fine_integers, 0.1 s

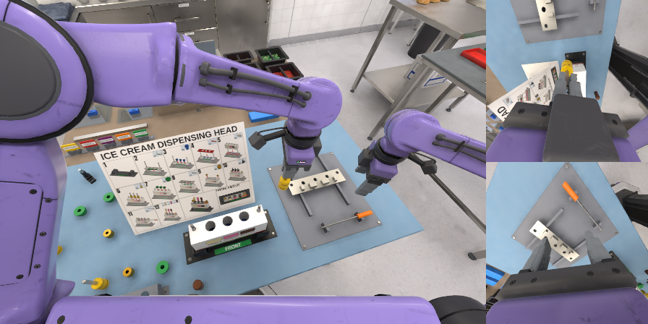R 421 -347 176, 0 0 -100, -95 30 0, 67. L 397 -114 265, 0 0 -100, -100 1 0, 9. Base. Head 0 55. Camera 125 -2 693, 57 0 -82, 0 -100 0
42121,-34655,17649,-18530,25342,-1,6681,39695,-11358,26542,22070,-22338,15,880,0,0,0,7,9580

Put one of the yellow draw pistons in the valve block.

42047,-34494,17717,-18528,25338,-33,6681,39543,-11262,26634,22073,-22339,50,33,-1772,-52,650,13,9554
